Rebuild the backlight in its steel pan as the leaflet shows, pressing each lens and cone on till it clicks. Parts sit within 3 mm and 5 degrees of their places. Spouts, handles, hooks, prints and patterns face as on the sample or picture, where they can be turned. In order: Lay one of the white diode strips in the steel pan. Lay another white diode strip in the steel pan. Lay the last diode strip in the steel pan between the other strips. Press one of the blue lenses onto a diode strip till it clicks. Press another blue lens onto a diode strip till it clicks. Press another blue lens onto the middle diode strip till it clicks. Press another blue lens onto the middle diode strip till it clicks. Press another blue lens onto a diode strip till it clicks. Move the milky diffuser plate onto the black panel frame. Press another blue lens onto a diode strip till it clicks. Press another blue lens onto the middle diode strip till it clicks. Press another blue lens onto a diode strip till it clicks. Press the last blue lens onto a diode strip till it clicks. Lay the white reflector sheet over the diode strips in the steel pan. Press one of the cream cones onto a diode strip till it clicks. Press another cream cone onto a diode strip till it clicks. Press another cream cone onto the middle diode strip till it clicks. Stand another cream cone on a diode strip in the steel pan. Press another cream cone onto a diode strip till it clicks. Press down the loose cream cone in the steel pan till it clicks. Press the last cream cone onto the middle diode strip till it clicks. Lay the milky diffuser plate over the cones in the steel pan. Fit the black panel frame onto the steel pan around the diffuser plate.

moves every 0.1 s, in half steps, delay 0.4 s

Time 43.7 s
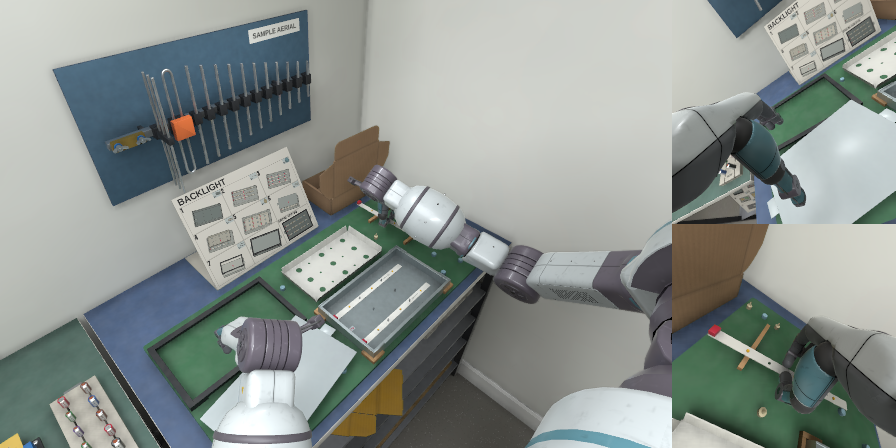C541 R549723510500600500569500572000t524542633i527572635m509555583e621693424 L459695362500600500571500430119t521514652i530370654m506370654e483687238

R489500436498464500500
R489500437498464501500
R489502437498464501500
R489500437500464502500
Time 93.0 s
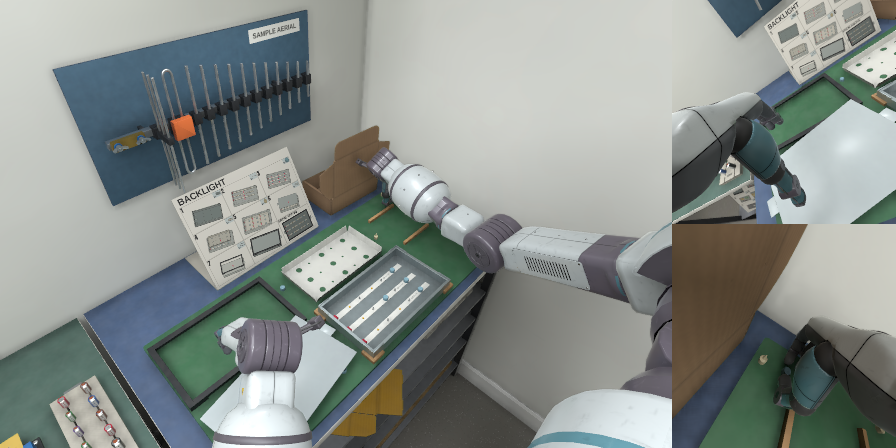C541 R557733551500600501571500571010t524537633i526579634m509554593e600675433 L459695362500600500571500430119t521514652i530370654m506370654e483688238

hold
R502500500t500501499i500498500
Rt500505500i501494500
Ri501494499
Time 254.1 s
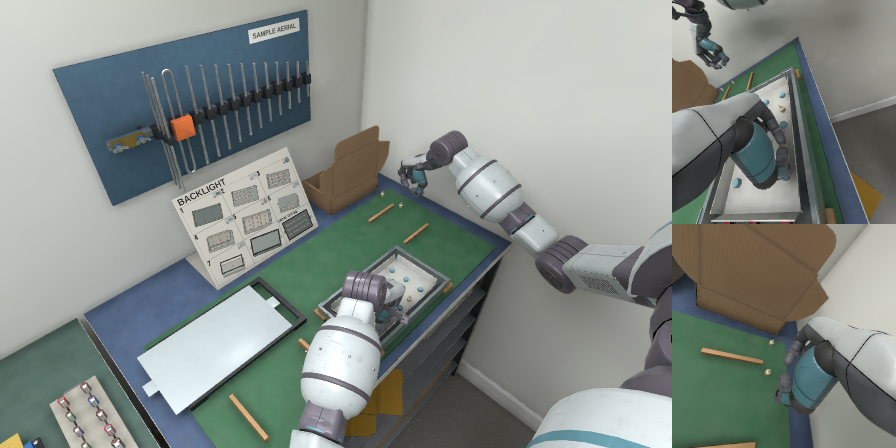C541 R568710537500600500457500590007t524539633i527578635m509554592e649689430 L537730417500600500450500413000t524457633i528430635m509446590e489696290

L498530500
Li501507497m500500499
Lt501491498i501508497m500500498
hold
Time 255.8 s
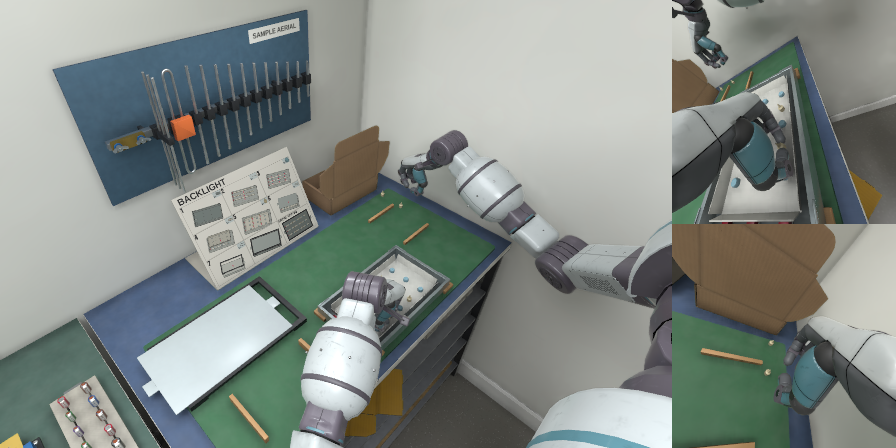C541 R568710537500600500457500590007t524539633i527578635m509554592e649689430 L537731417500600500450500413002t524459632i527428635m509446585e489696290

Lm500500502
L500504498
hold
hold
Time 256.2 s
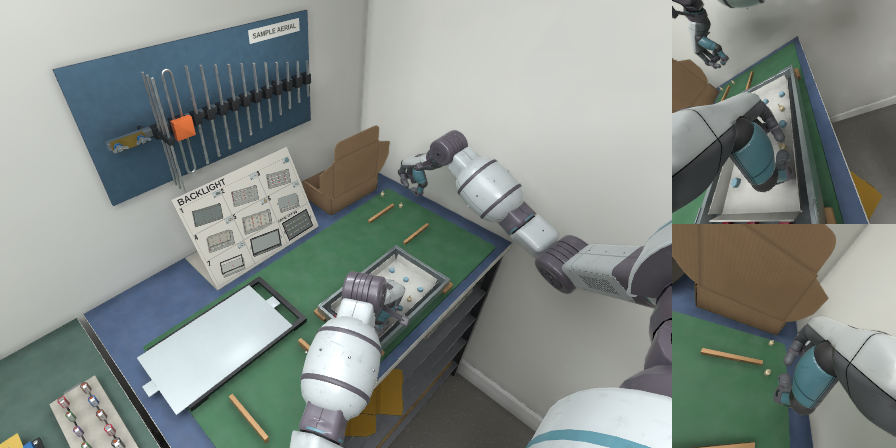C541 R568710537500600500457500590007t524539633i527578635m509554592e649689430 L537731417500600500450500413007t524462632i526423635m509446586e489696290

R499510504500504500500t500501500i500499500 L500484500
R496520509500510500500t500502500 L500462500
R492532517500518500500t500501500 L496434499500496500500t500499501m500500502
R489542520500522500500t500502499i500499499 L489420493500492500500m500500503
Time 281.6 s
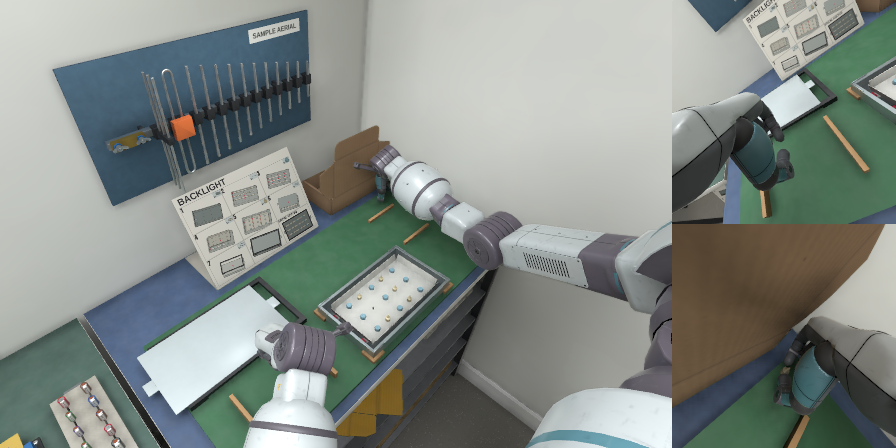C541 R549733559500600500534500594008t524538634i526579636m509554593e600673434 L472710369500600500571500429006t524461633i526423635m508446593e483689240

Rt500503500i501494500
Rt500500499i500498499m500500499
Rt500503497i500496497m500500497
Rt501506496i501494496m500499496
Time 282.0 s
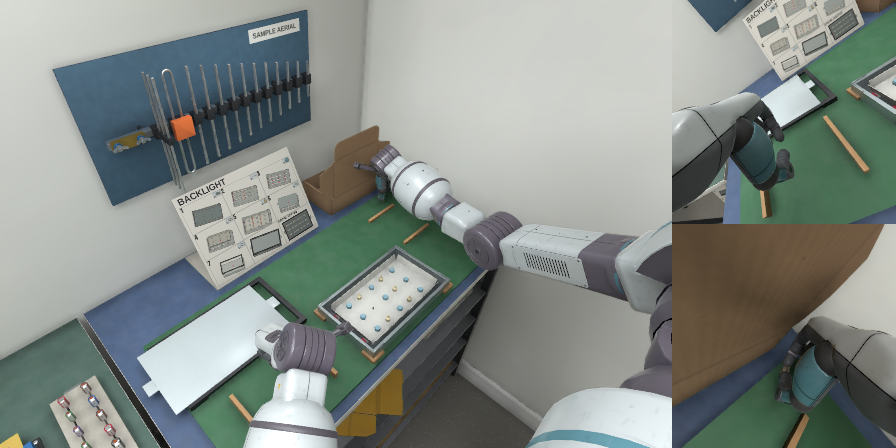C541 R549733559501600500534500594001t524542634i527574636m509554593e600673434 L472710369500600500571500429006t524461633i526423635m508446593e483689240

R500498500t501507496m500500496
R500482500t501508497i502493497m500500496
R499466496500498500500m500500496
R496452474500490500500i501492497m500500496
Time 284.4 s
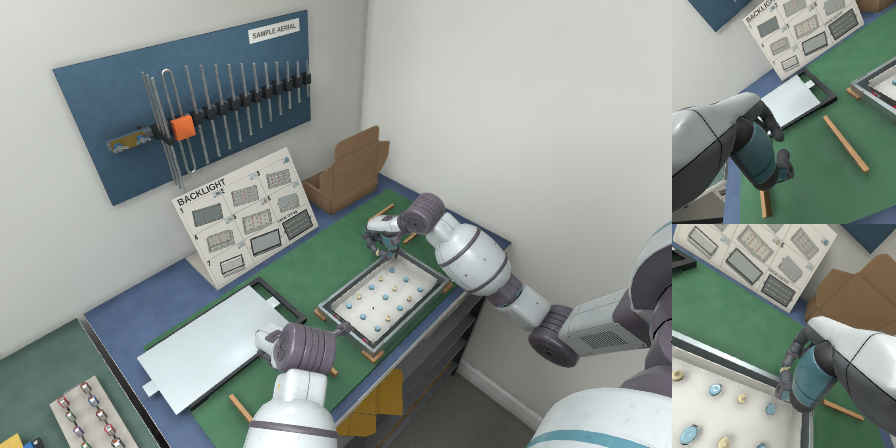C541 R536721468500600501434499575000t525544632i528571636m509556579e640715395 L472710369500600500571500429006t524461633i526423635m508446593e483689240

R484502397498464500500
R485510410496468501500
R488518425496474501500
R492526457498484500500
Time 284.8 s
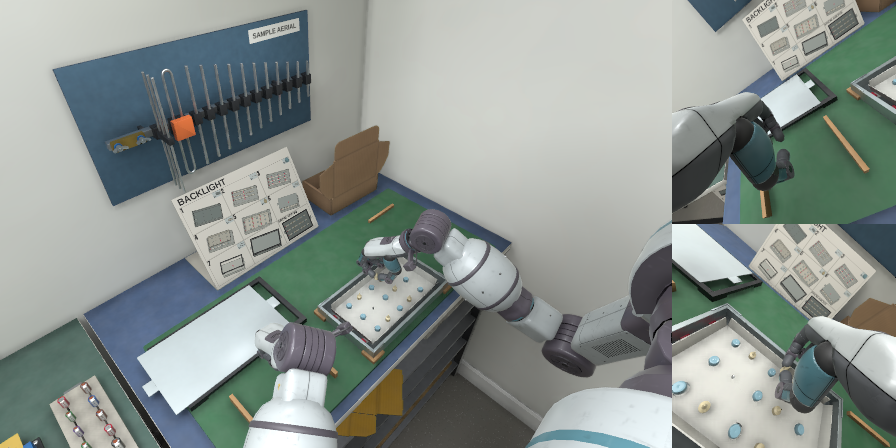C541 R532721444500600501416500554000t525544632i528571636m509556579e647717389 L472710369500600500571500429006t524461633i526423635m508446593e483689240

R498532485
R500524498
hold
hold
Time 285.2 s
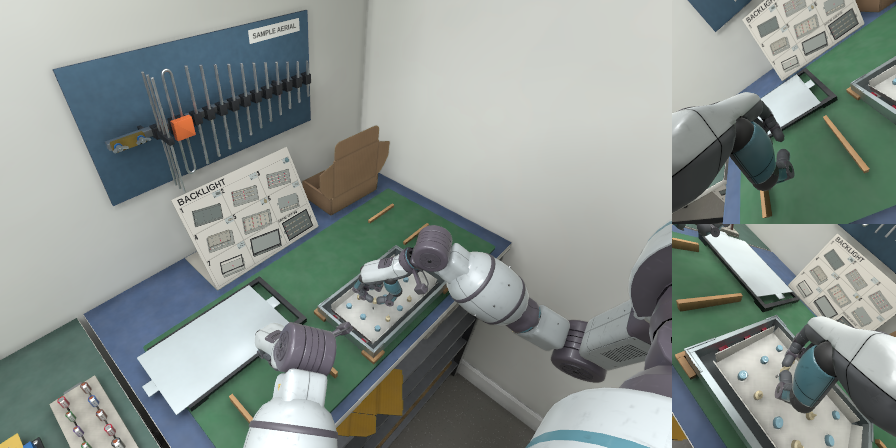C541 R529724426500600501406500535000t525544632i528571636m509556579e650718386 L472710369500600500571500429006t524461633i526423635m508446593e483689240

hold
hold
hold
hold
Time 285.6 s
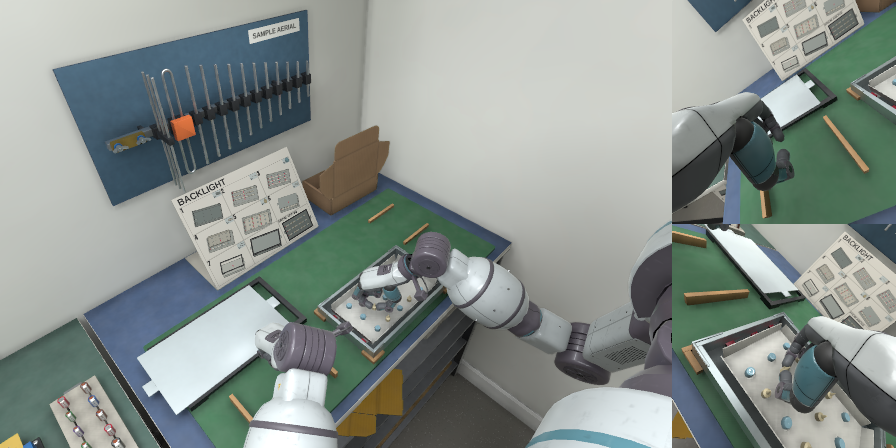C541 R529728425500600500406500534000t525544632i528571636m509556579e652719385 L472710369500600500571500429006t524461633i526423635m508446593e483689240

R498498500
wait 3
R501502506t501506498i501492495
R501502511
R501502513
R500502510
R501502504t501504499i501494497m500500499
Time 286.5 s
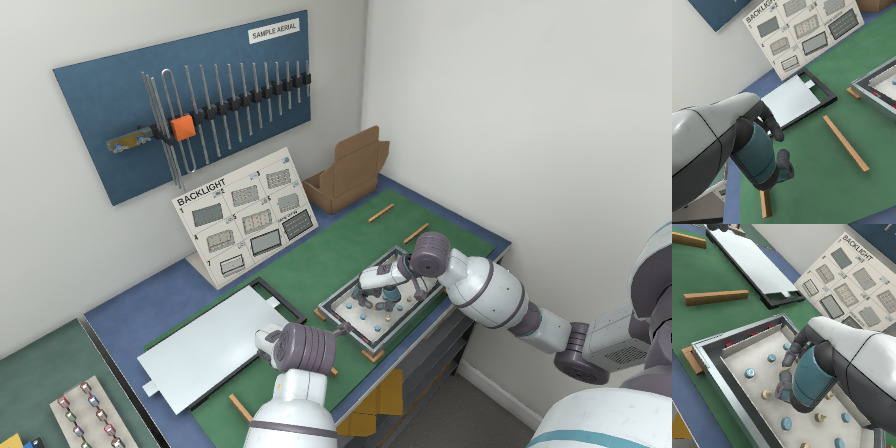C541 R529727425500600500406500534000t525544632i528571636m509556579e652719385 L472710369500600500571500429006t524461633i526423635m508446593e483689240

Rt501502500i501496498
R500500500t500502500m500500501
Rm500500501
Rt500503499
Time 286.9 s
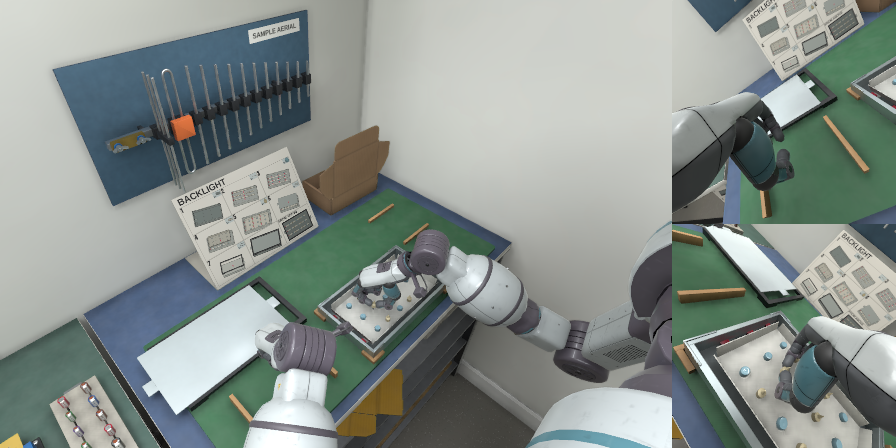C541 R529728428500600500406500534000t525543633i527571635m509556579e652718386 L472710369500600500571500429006t524461633i526423635m508446593e483689240

R500506502
R498512501t500504498
R498514501
R500516500
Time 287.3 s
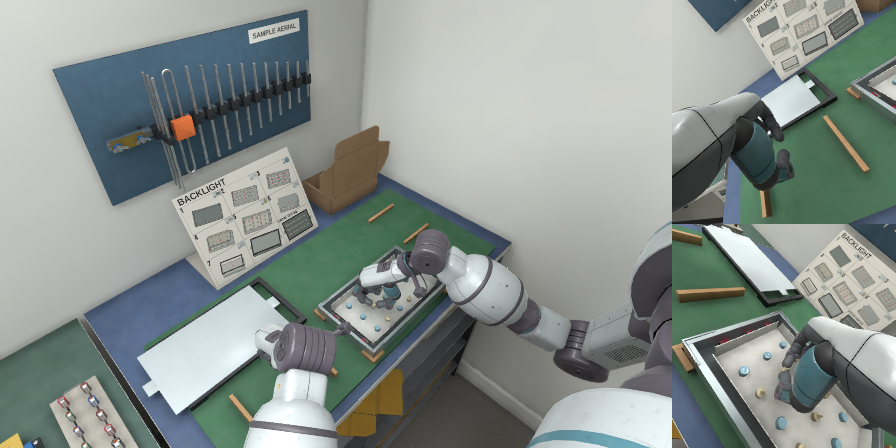C541 R529728428500600500406500534000t525542634i527570635m509556579e652718386 L472710369500600500571500429006t524461633i526423635m508446593e483689240

Rt501505499i501495498
Rt500504499i500496499
Ri500495498
Rt501505498
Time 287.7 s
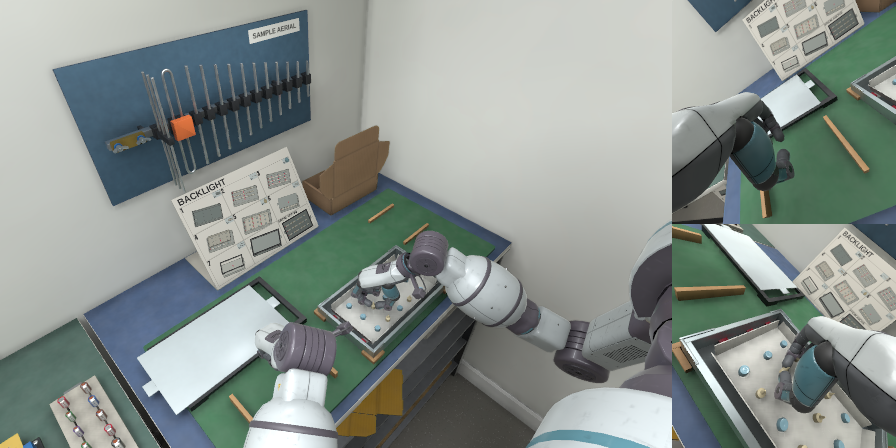C541 R529730428500600500406500534000t525543633i527570635m509556579e652718386 L472710369500600500571500429006t524461633i526423635m508446593e483689240

Rt501507497i501492496
R500506502t502513494i503487493m500500501
R500510500t502520490i504482489
R500516500
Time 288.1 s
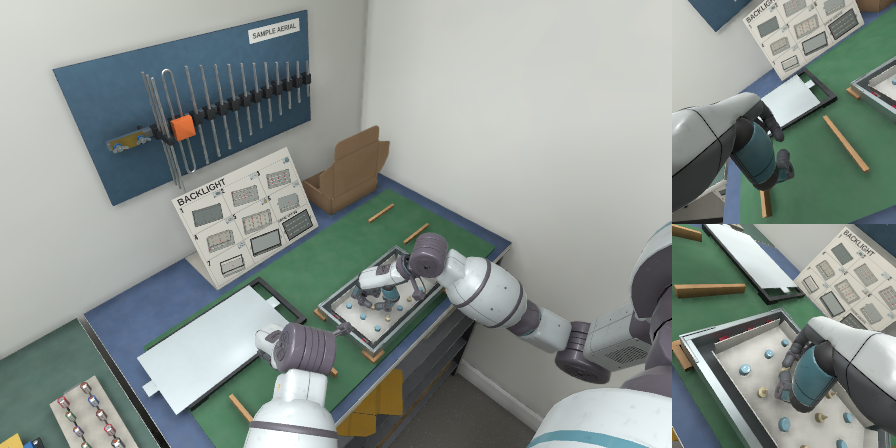C541 R529731428500600500406500534000t525543633i527570635m509556579e652718385 L472710369500600500571500429006t524461633i526423635m508446593e483689240

R500522500i503481489m500500499
R502528500t502520489
R502534500
hold
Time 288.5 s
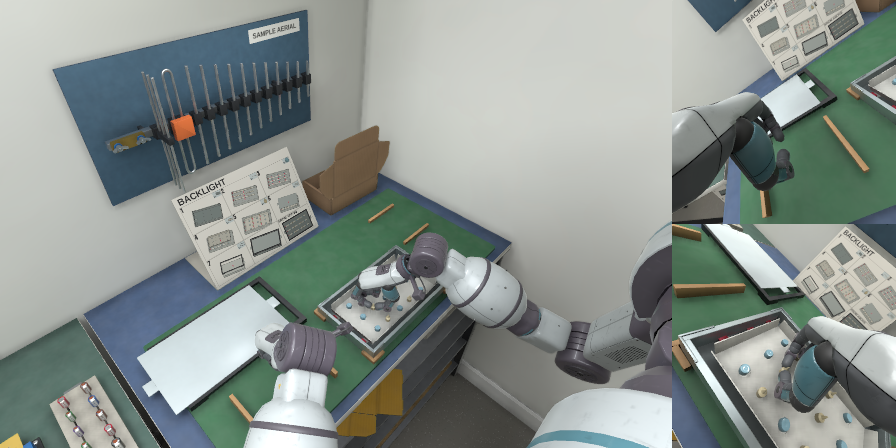C541 R529731428500600500406500534000t526544633i528570635m509556580e652718385 L472710369500600500571500429006t524461633i526423635m508446593e483689240

R500528500
hold
hold
R500516500
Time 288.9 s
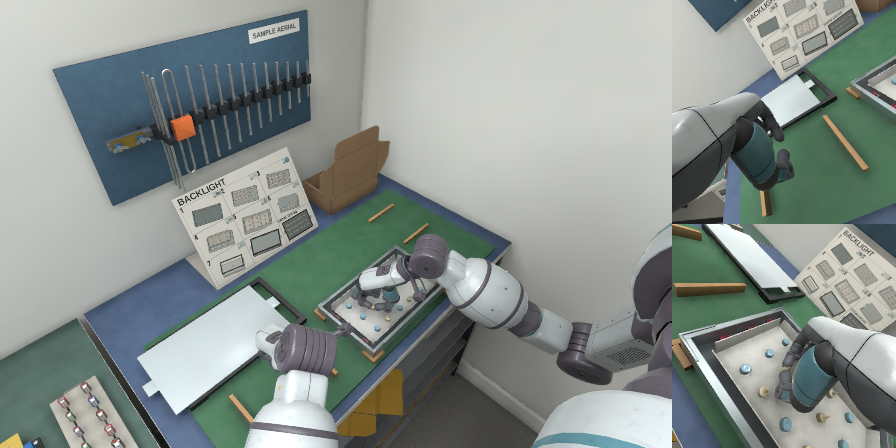C541 R529732428500600500406499534000t525544632i527571635m509556579e653718385 L473710369500600500571500429006t524461633i526423635m508446593e484689240

R500506500t501515494i503485493
R500502500t500505498i501495498
R500500500t500499500i499500500
R500500500i498501499
R500500500t500498500
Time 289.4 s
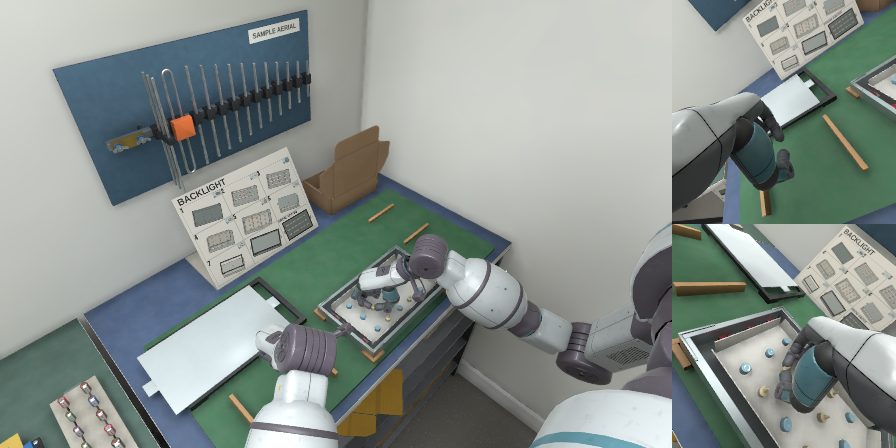C541 R529732428500600500406500534000t525543632i527570635m509556579e653719385 L472710369500600500571500429006t524461633i526423635m508446593e484689240

Ri500501500
Rt500498499i500502500
hold
Rt500499500m500500501
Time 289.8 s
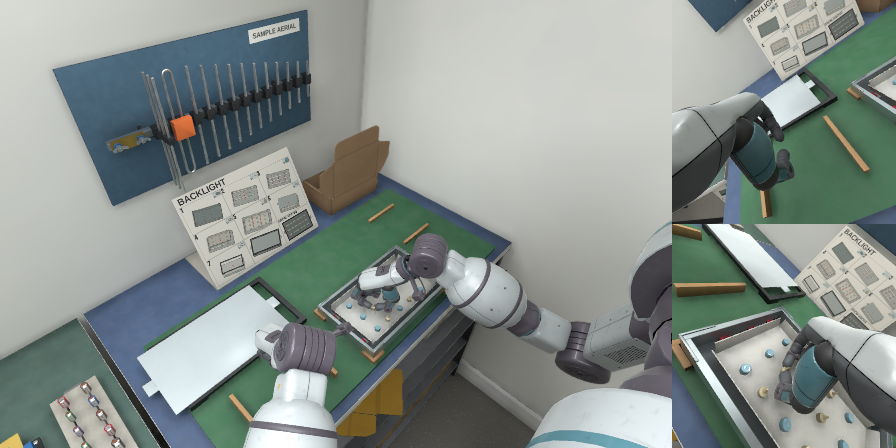C541 R529731428500600500406500534001t525542632i527571635m509556579e653719385 L472710369500600500571500430006t524461633i526423635m508446593e483689240

Rt500500501i500503500m500499506
Rm500498509
Ri499502501m500499509
Rt499500501m500500507
hold
Rm500500503
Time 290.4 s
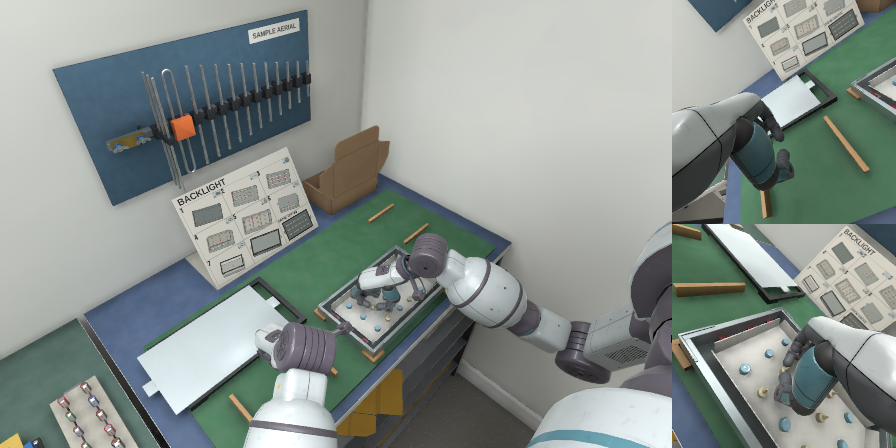C541 R529731428500600500406500534005t525540632i527574634m509555581e653718385 L472710369500600500571500429006t524461633i526423635m508446593e483689240

hold
hold
R500484500t500497500i499503500 L484504498t500504500i500496500
R496464499t500493500i499507500m499501501 L464506497t500507500i499493500
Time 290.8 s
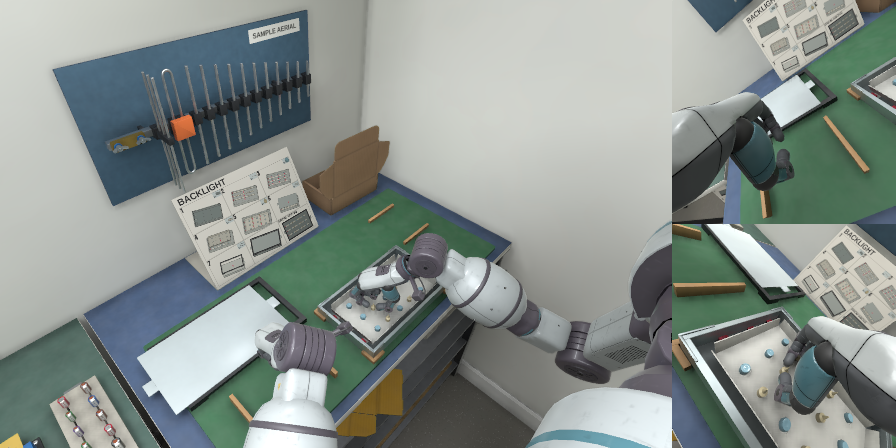C541 R529731428500600500406500534005t524540633i526576635m509554592e653718385 L472710369500600500571500429006t524461633i526423635m508446593e483689240

R473450502500506500500t500490501i499510500 L439508497t500510501i499490500
R444450503500510500500t500489501i499511500 L420512497t500511501i499490500
R413466503500516500500t500491501 L407514494i499493500
R396486505500518500500t500495499 L401514494t500504499
R390498504500520500500e400486513 L401514494t500501499
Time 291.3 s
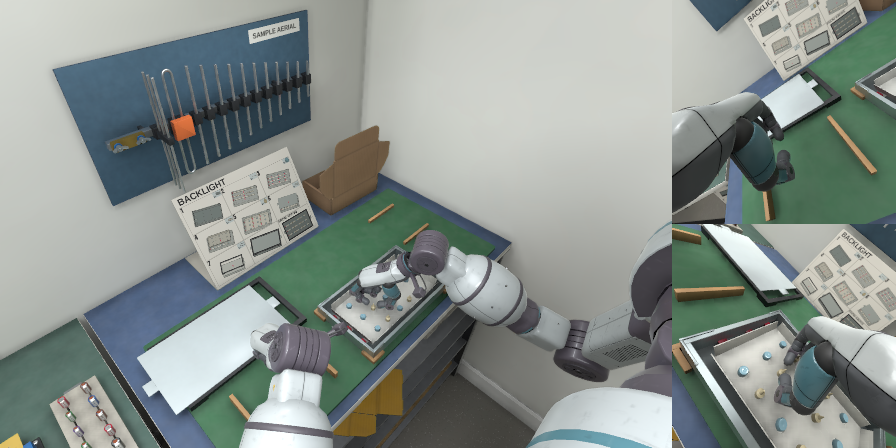C541 R529727428500600500406500534010t524537633i526579636m509554593e651718387 L469710369500600500571500429012t524464633i526419635m508446593e483688239

R390500504500520500500e418468548 L401510494502500500500
R392502504500520500500e424460558 L401510494
R391504506502520500500e424454558 L402512495
R390502504502520500500e425444562 L401514494
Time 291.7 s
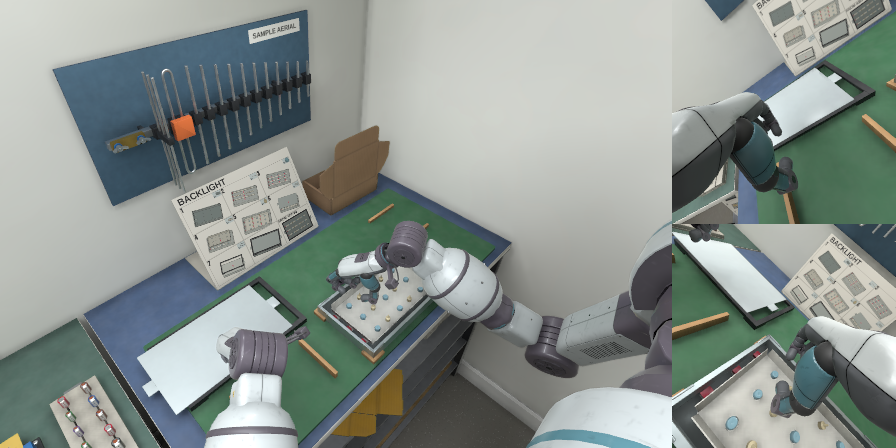C541 R512720429500600500410500544027t524526634i525590636m508555593e632717388 L450713368500600499571499429027t524475634i525409635m508446593e479683238

R392502504501520502500e424434566 L401512494
R398506506500520502500e426434556 L402512495
R412510507500518502500e428452526 L406514496
R435512507501512502500 L415516495
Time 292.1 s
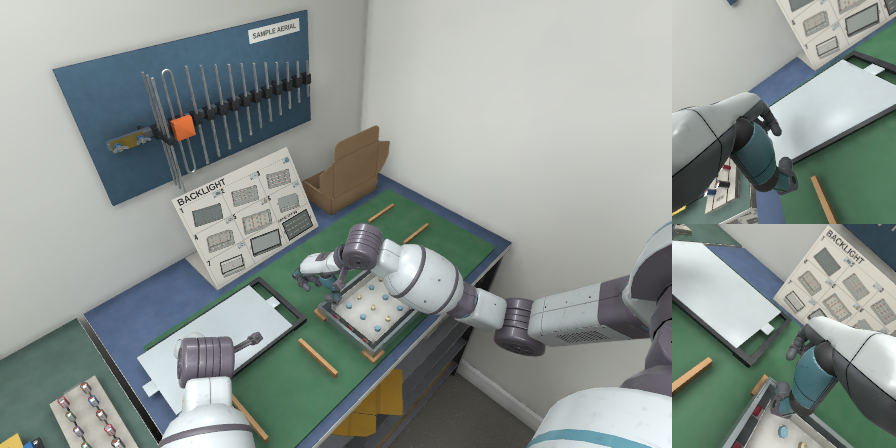C541 R488720430501600500418501557027t524525633i525590636m508555593e613709399 L428715367501600499571499429027t524475633i525409635m508446593e476679238

R459516500501506502500 L425516496
R482510500500504502500 L445514497
L469514499
L487510501
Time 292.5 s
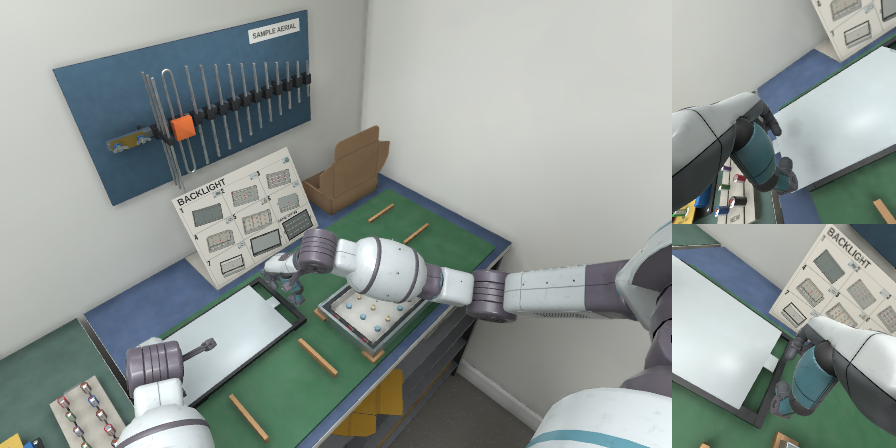C541 R466720431501600500427501569027t524525633i525590636m508555593e596696409 L406718365501600499571499429027t524475633i525409635m508446593e472676243

hold
L500500500
hold
hold
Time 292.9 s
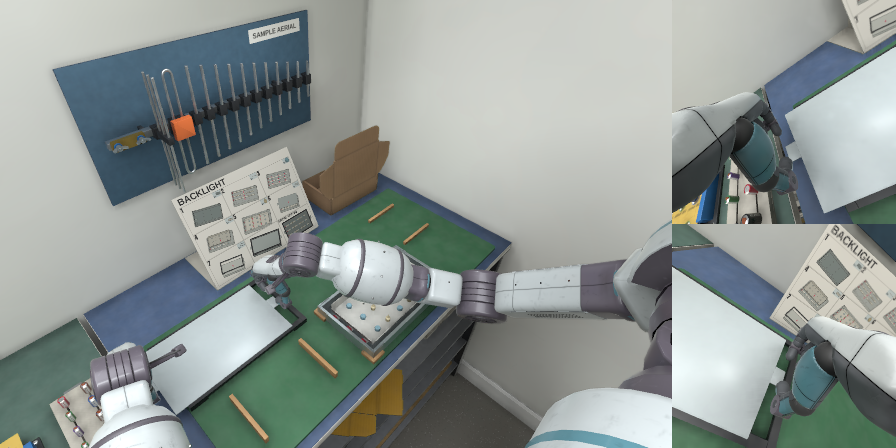C541 R460722431501600500430501571027t524525633i525590636m508555593e591695407 L394722364501600500571499429027t524475633i525409635m508446593e470675248

hold
R501510502 L504510501
R503522503 L508520502
R504528501 L508528502
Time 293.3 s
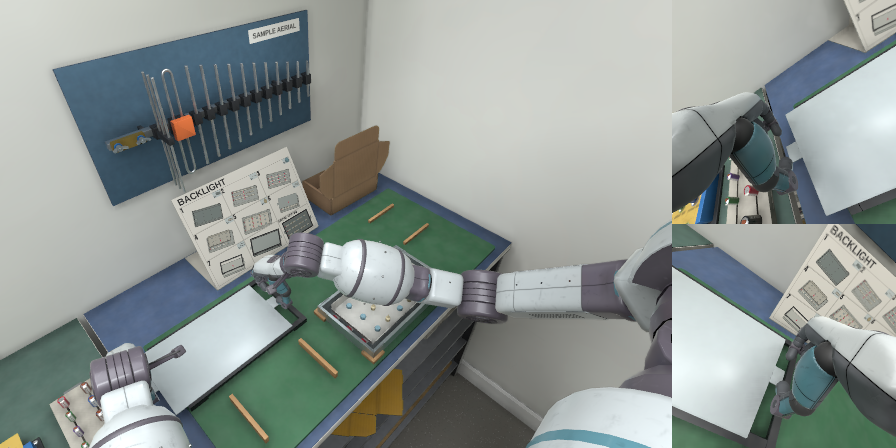C541 R460722431500600500430500571027t524525633i525590636m508555593e591695407 L393722364500600500571500429027t524475633i525409635m508446593e470676248

R503526503 L506526501
R501522502 L504522499
R500518500 L502518499
R500510498 L500510500
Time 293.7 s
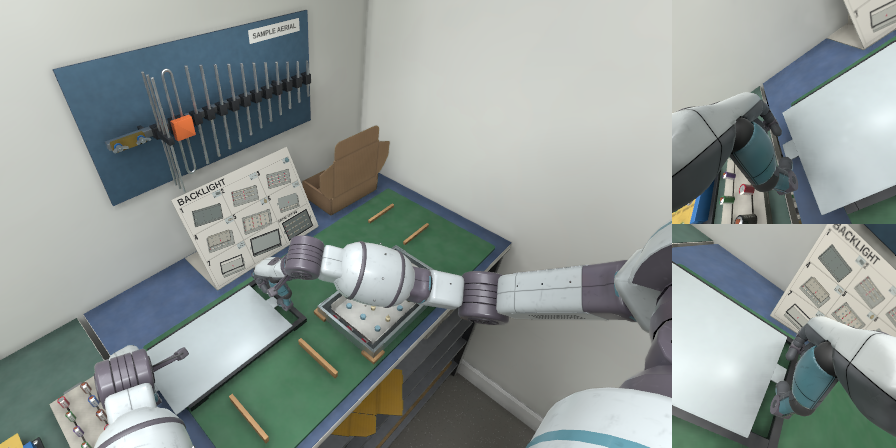C541 R461726431500600500430501571027t524525633i525590636m508555593e592696407 L394725365500600500571500429027t524475633i525409635m508446593e471676248

hold
R500500500
Rt500501500i500498499 Lt500498500i500502500
Rt500505500i500495499 Lt500495500i501505500
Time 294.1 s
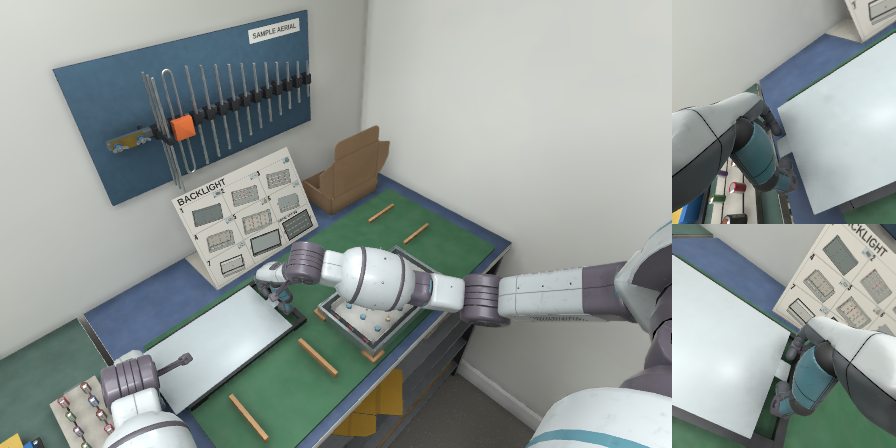C541 R461730432500600500430501571027t524525633i525590636m508555593e593697406 L395729365500600500571500429027t524475633i525409635m508446593e472678248

Ri500495500
Rt500504500i500495500 Lt500496500i501505500
Rt500503500i500495500 Li500505500
Ri500495500 Lt500498500i500505500
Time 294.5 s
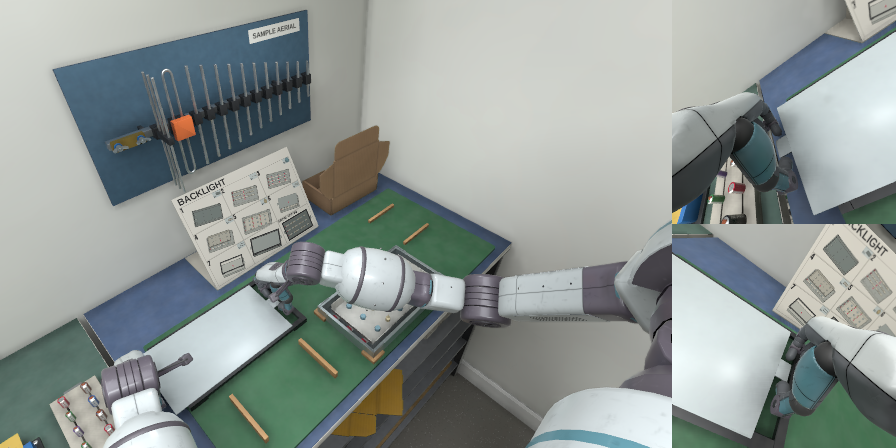C541 R461730432500600500430500571026t524526633i525589635m508555593e593697406 L395729365500600500571500429026t524474633i525410635m508446593e472678248

Rt500502500i500495500 Lt499498500i500505500
Rt500499500i500499500 Lt500502500i500501500
Rt500501499i500498499m501499498 Lt500499499i500501499m501500499
R500502500t501503499i501497498m501499496 Lt500497499i500503499m501501496
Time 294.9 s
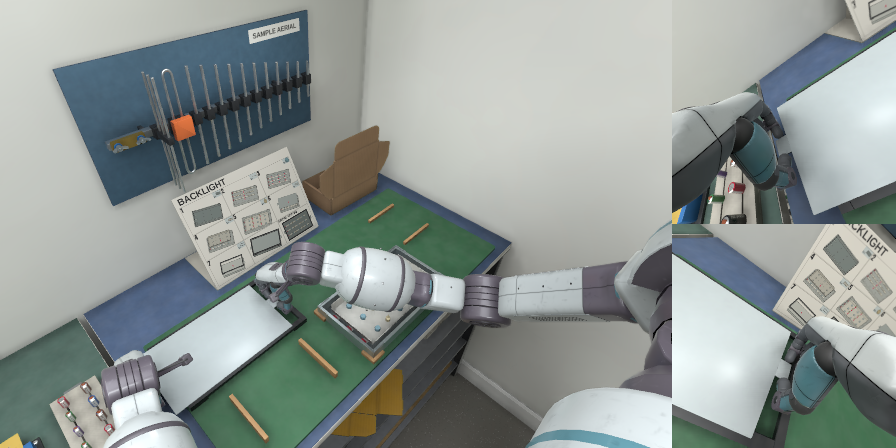C541 R461730431500600500430500571018t524531633i526583635m508555593e593697406 L395730365500600500571500429018t524469633i526417635m508446593e472678248

R500500500 L500498500
R500490500t500503499i500497499m500500496 L500488500t500496499i500504499m500500496
R500480500m500500496 L498480500m500500496
R500472500i501496499m500500496 L498472500m500500496
R500470500t500502499m500500496 L500470500i500504499m500500496
